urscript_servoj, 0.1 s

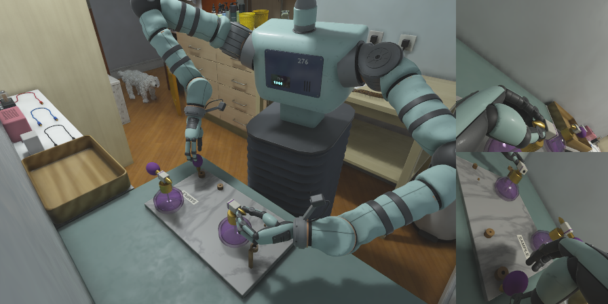R joints 124 64 -144 144 29 -53 134, 382 -179 92, 0 0 -100, 94 35 0, 44, tips 12 11 105, 20 67 106, 5 68 106. L joints 53 58 -66 87 3 34 146, 536 102 123, -21 -98 6, -95 22 21, 4, tips 13 -31 105, 20 -49 105, 5 -46 105. Torso joints 225. Base. Camera 897 349 591, -65 -51 -57, -59 81 -4
servoj([2.1700, 1.1238, -2.5048, 2.5079, 0.4986, -0.9318, 2.3379]) # right
rq_move(117) # right
set_thumb([0.012, 0.011, 0.105]) # right
set_index([0.020, 0.067, 0.106]) # right
set_middle([0.005, 0.068, 0.106]) # right
servoj([0.9251, 1.0107, -1.1569, 1.5259, 0.0502, 0.5898, 2.5482]) # left
rq_move(243) # left
set_thumb([0.013, -0.031, 0.105]) # left
set_index([0.020, -0.049, 0.105]) # left
set_middle([0.005, -0.046, 0.105]) # left
set_torso([0.225])
set_base([0.000, 0.000, 0.0000])

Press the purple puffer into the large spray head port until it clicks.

servoj([2.0846, 1.1427, -2.4460, 2.4978, 0.5057, -0.9706, 2.3066]) # right
rq_move(118) # right
servoj([0.9254, 1.0140, -1.1545, 1.5313, 0.0523, 0.5882, 2.5494]) # left
rq_move(255) # left
set_thumb([0.015, -0.042, 0.101]) # left
set_index([0.019, -0.041, 0.103]) # left
set_middle([0.005, -0.044, 0.104]) # left
set_torso([0.224])
